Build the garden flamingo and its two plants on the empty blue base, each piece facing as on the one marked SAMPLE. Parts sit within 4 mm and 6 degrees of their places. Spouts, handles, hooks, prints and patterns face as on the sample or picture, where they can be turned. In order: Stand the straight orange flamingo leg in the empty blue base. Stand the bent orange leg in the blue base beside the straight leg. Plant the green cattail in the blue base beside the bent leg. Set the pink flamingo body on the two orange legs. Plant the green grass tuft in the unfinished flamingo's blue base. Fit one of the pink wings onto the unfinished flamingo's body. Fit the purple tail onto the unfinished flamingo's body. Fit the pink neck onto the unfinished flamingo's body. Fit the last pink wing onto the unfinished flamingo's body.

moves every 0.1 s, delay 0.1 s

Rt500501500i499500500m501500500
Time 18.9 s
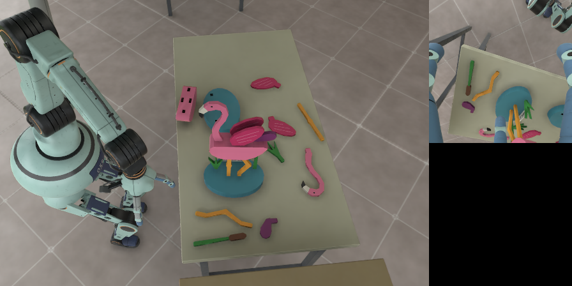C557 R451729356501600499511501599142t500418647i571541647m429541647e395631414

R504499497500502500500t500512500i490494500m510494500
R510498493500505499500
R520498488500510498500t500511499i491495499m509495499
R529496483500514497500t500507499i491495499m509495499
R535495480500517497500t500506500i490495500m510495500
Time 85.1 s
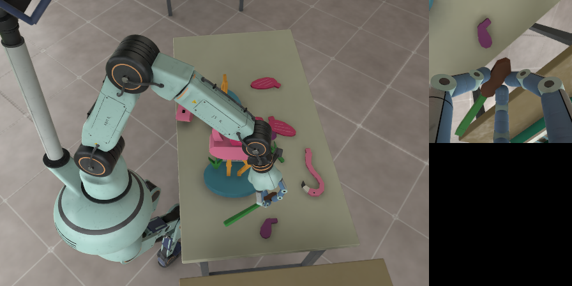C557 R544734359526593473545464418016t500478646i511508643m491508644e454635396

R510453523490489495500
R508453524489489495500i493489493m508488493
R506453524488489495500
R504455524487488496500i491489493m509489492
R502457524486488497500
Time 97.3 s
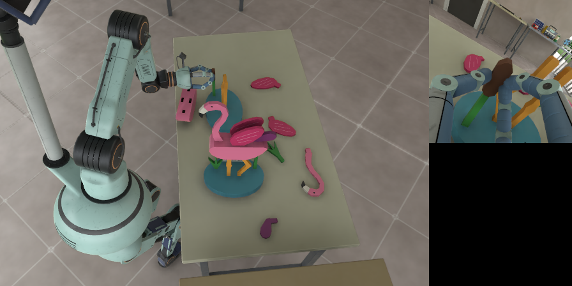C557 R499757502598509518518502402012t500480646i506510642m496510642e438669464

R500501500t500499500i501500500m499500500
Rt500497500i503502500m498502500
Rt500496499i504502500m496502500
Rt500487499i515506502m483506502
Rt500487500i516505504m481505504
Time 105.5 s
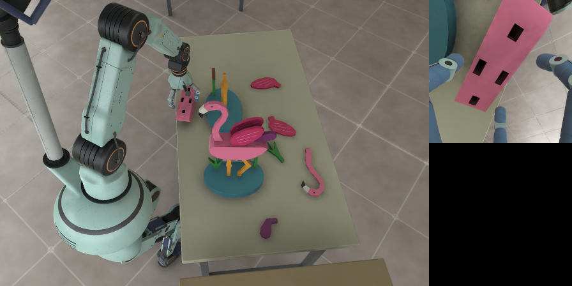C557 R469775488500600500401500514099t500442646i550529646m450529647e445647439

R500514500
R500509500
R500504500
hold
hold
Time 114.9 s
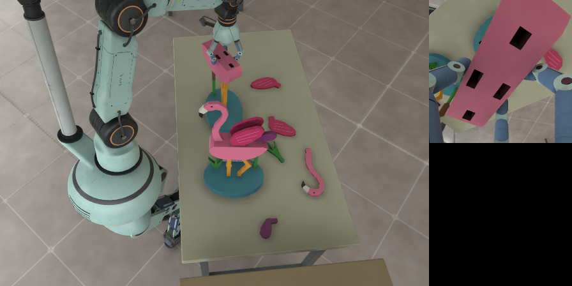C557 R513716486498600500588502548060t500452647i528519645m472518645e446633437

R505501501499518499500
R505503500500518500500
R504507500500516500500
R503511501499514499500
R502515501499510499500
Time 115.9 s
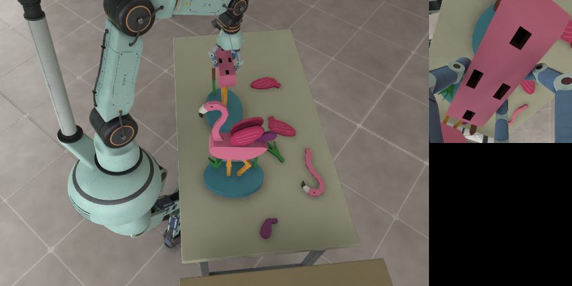C557 R516724487499600500599501512060t500452647i528519645m472518645e449634440

R501503501
R501506503499499499500
R501506502
R500505501
R500505500
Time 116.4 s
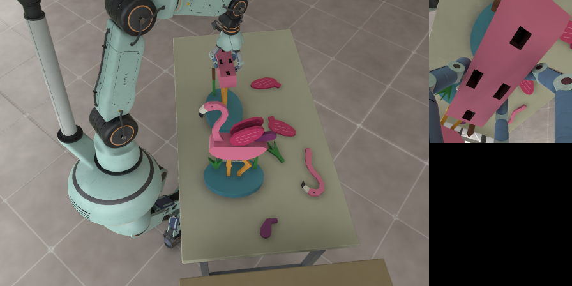C557 R516727487500600499599500513060t500452647i528519645m472518645e450635441

R500504500
hold
hold
R500503500t500523495i496487497m504488498
R500506500t500530492i486481493m513482493
R500507500t500533490i483479490m517480491
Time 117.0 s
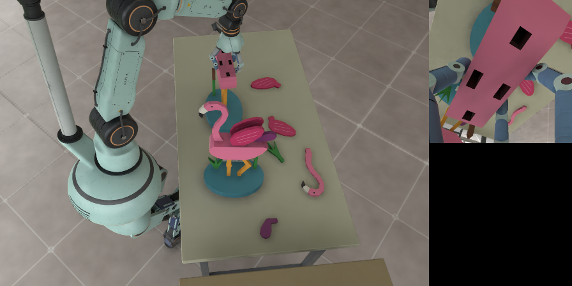C557 R516729487500600499599500513060t500452647i527519645m473518645e451635441

R500508500501500499500t500531491
R499508500t500530491m515481491
R500507500t500530492i485479491
R500507500
R500507500i487480492m512481493
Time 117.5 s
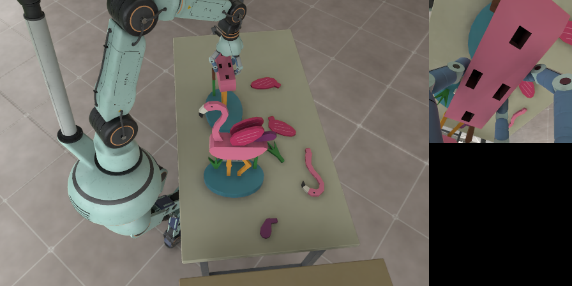C557 R516732487500600500599500513057t500452646i525518645m475517644e451635441

hold
R500505500
Ri489480492m510481493
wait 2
R498503498500500500500
R497502497500500501500t500524495i490487495m510489496
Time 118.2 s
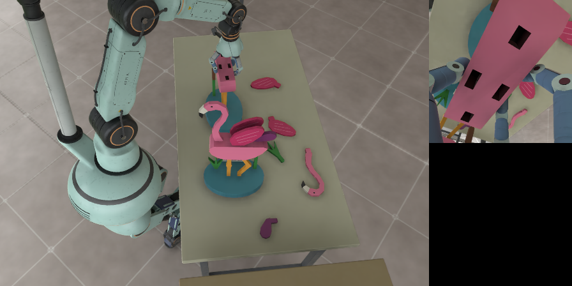C557 R516733487500600500599500513056t500451646i524517644m476517644e451635441

R498501497t500508499i497495499m502495499
Rt500499500i501500500m499500500
Rt500497500i503501500m497501500
Rt500495500i505502500m495502500
Rt500486500i524511502m476511502
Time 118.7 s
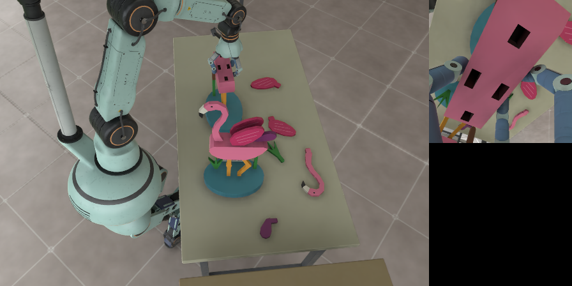C557 R515733486499600500599501513062t500447646i526519644m474519644e451635441

Ri526511502m474511502
Rt500495500i518508501m482508501
Rt500505500i506502500m494503500
Rt500508500
R500498500
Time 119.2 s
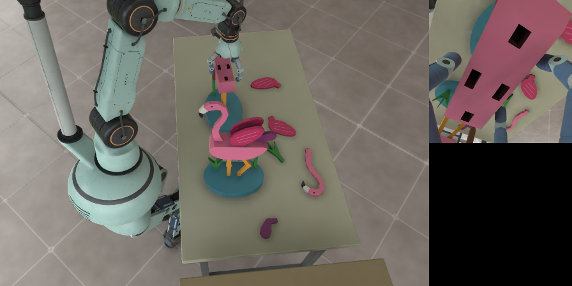C557 R515733486499600500599501513098t500441647i549528647m452529646e451635441

R500490500
R501480500t500505500i495497500m505496500
R507471499501502498500t500510500i490494500m510493500
R514468498502506497500t500510500i490494500m510493500
R525473496503511495500t500509500i496497500m504497500
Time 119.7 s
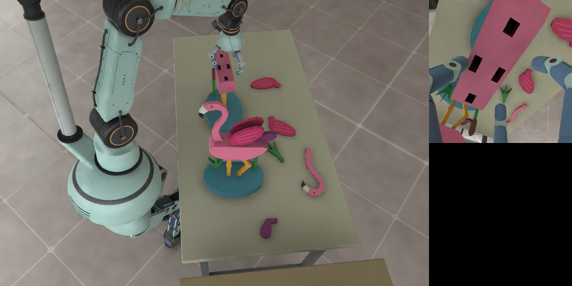C557 R518721486502600501600498509078t500452647i541524647m459523647e448634439

R534483494504515493500t500504500i496497500m504498500
R537492491504517493500t500499500i499499500m501500500
R536497488504518494500t500506499i490495498m510495498
R533505483503518497500t500501500i499500500m501500500
R530513479502518499500t500510499i489494498m510494498
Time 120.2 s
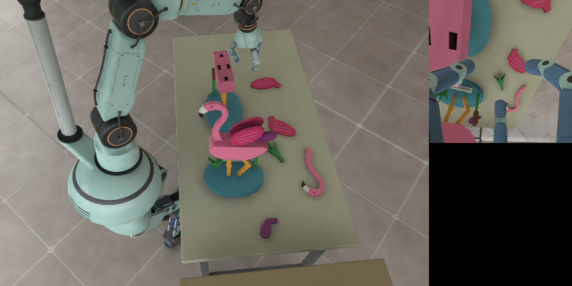C557 R537717479513599506597489477064t500459646i534520646m466520646e454635438

R525522475500518502500t500499501i502501501m497501501
R520530473500518504500
R518538474499517505500i505503501m495503501
R517543474499517506500t500499500
R518545475499516504500
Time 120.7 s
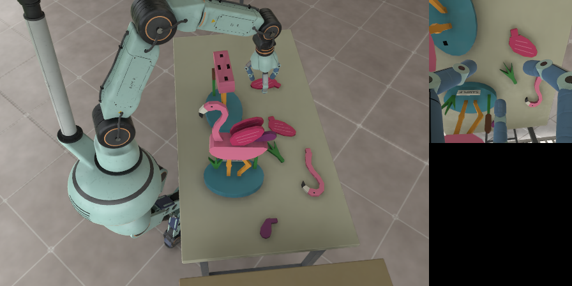C557 R548735465506600502584497446067t500458647i536521647m464521646e467642439

R519545476499516502500
R518545477499516502500
R518545476499516501500
R518545474499516500500
R515542472500517500500
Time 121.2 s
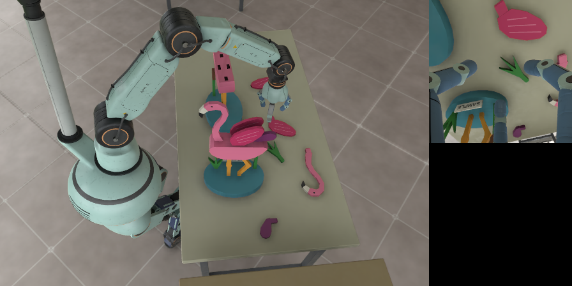C557 R558760451502600500564499423067t500458647i536521647m464521646e483653437

R513543469500518501500
R511542469500517501500
R508542473500515501500
R506539480500512500500
R503532488500506500500
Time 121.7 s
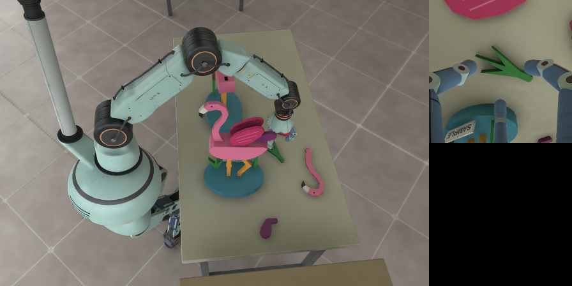C557 R563783436500600500538500408067t500458647i536521647m464521646e495666432

R501522496500502500500
R500511500
hold
hold
hold
R501506501
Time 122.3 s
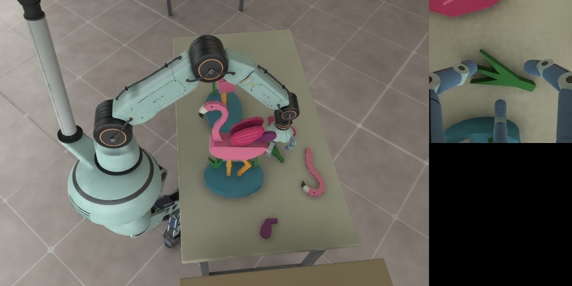C557 R563789435500600500537500407067t500458647i536521647m464521646e498669432

R502513502
R502513501
R501509500
R500504500
hold
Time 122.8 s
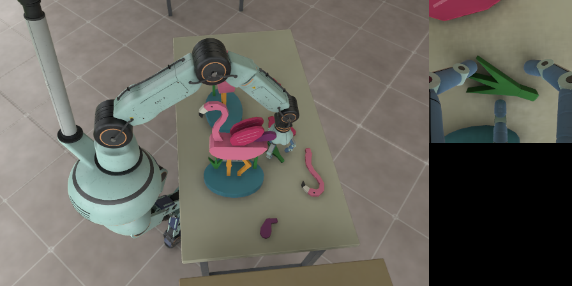C557 R564794435500600500537500407067t500458647i536521647m464521646e500673432

hold
Rt500505500i496497500m504498500
hold
Rt500505500i496497500m504498500
Rt500506500i495498500m504498500
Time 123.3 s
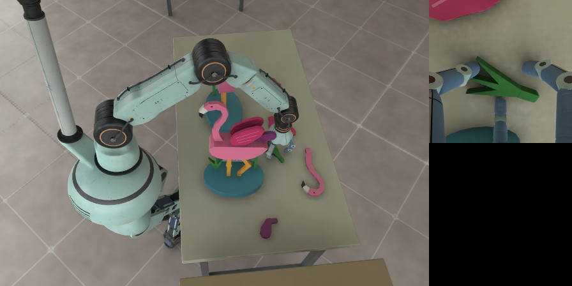C557 R564794435500600500537500407059t500463647i533519647m467519647e500673432

Rt500506500i495498500m504498500
Rt500506500i495498500m504498500
Rt500506500i496497500m504497500
Rt500506500i496497500m504497500
Rt500506500i496497500m504498500
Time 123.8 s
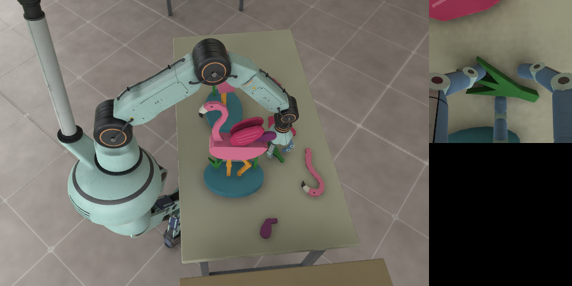C557 R564794435500600500537500407046t500471647i527516647m472516646e500673432

Rt500506500i496497500m504498500
Rt500506500i496498500m504498500
Rt500506500i496498500m504497500
Rt500506500i495498500m501499500
Rt500506500i496498500
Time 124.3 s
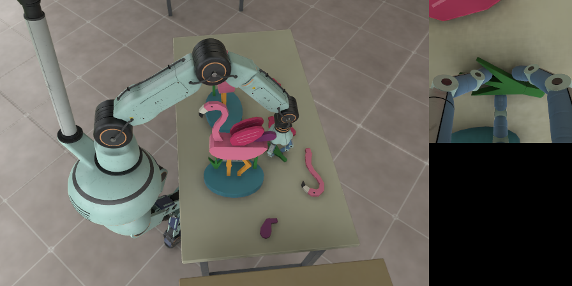C557 R564794435500600500537500407032t500480647i521512647m476514647e500673432

Rt500507499i496497500m499500500
Rt500507499i495497500
Rt500507499i495497500
Rt500507499i500500499
Rt500507499
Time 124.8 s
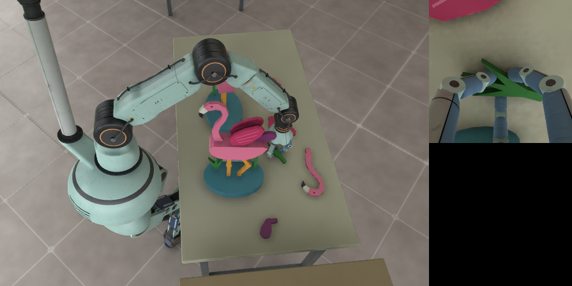C557 R564794435500600500537500407027t500487648i517510647m473516648e500673432

Rt500507499
Rt500507499m502498499
Rt500504498i498499499m505496498
Rt500507496i492496497m511492496
Rt500510493i487493494m516489493
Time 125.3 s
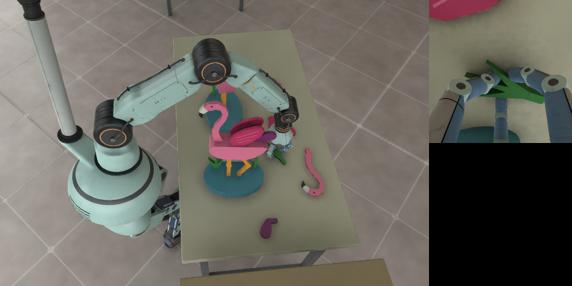C557 R564794435500600500537500407025t500491647i517510646m472517647e500673432

R500499500t500511493i487493494m517489493
R500496500
R500492500
R500488500
R500486500
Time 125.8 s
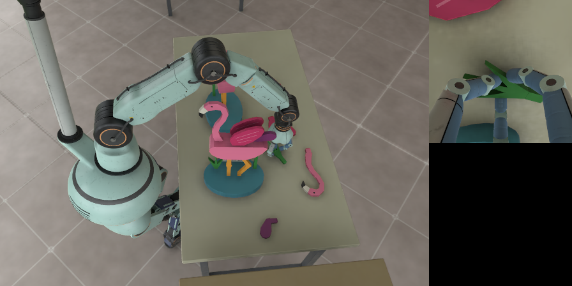C557 R564791435500600500537500407022t500493645i516508645m473516647e499671432

R500486500
R500490500
hold
hold
R500500500
hold
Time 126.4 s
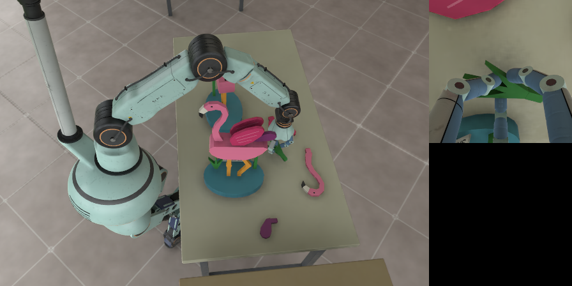C557 R564786435500600500537500407022t500493645i516508645m473516647e497668432

R500496500499498499500t500511494i486493493m519488492
R499490501498496499500
R498486502497492498500m520488492
R498487503496488497500
R497490503495485497500
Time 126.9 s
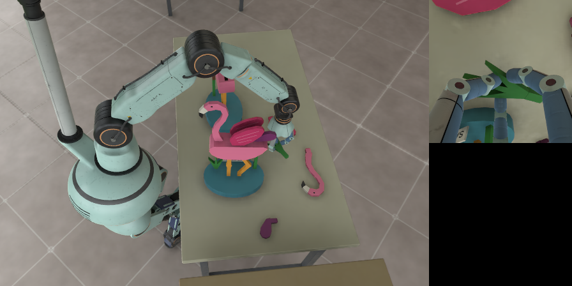C557 R563781436503600496547495412021t500493645i516508645m473516647e494664434

R496492504494483497500
R494493506494483497500
R494494507494483498500
R494495507494483499500
R493495507494483499500
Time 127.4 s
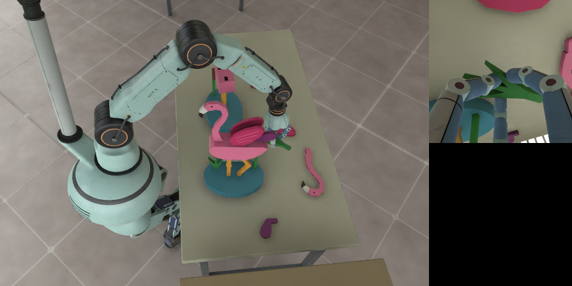C557 R560778439510599487572484433021t500493645i516508645m473516647e489660438

R492494507494482500500
R492494508494482501500
R491493507494483501500
R490494507494483502500
R490493507494483503500
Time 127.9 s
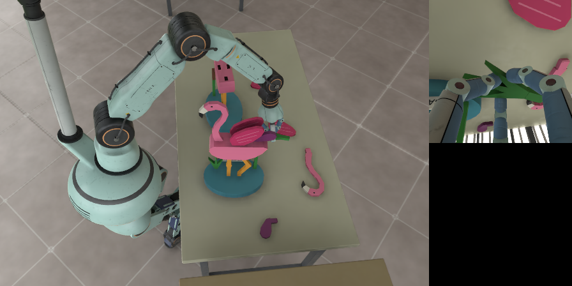C557 R556774443514597480590479463021t500493645i516508645m473516647e484656441

R490492507494484503500
R490491506493484503500
R489491505493484504500
R490493504494487504500
R493494503495490503500
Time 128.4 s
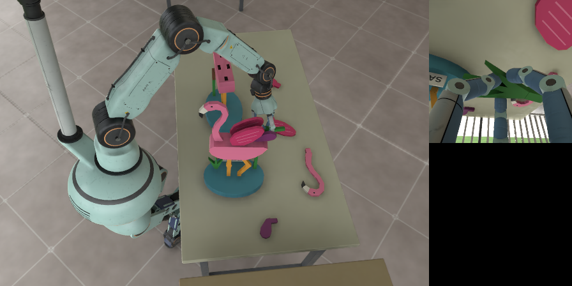C557 R550770446515595472598483493021t500493645i516508645m473516647e479653444

R496496502497494501500
hold
R499500500
hold
hold
B495498500
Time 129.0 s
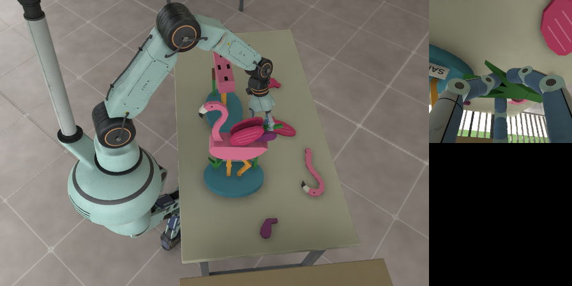C557 R549769446516594471599483499021t500493645i516508645m473516647e478652444

B483495500
B469490500
B460487500
B460487500
B470491500
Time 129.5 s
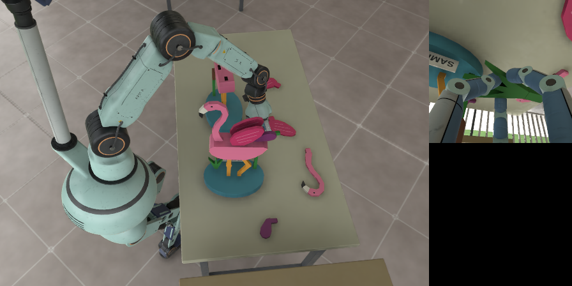C557 R544769433516594471599483499021t500493645i516508645m473516647e472652429

B486496500
hold
hold
hold
hold
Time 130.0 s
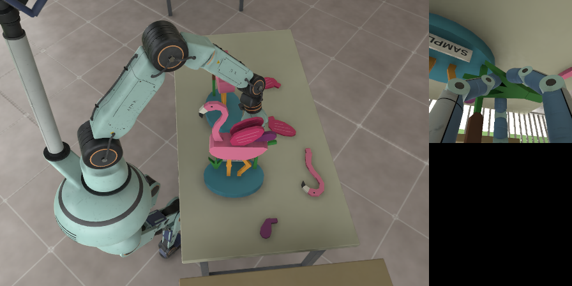C557 R541769428515594471599483499021t500493645i516508645m473516647e470652426

hold
hold
R498498501498497501500
R495495501496493502500
R491492502494490503500
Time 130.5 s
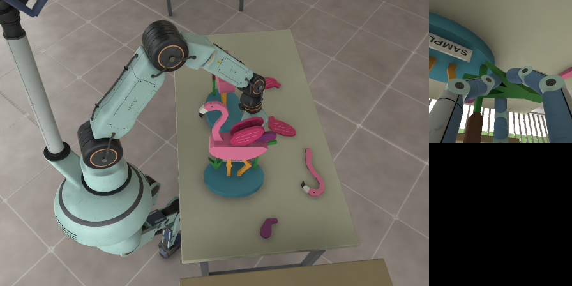C557 R541768428515594469599484502021t500493645i516508645m473516647e469651426

R489489502493487504500
R488487501491485505500
R488487501490485506500
R488486501490486506500
R488486500490486506500
